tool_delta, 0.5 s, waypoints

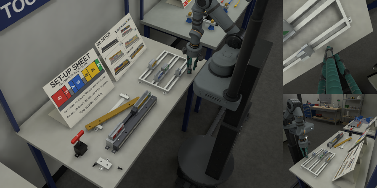R 341 1390 1532, 0 100 0, 39 0 92, 35. Base. Camera 2295, 0 73 68, 100 0 0

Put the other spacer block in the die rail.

R533476406500500494489 B500500500
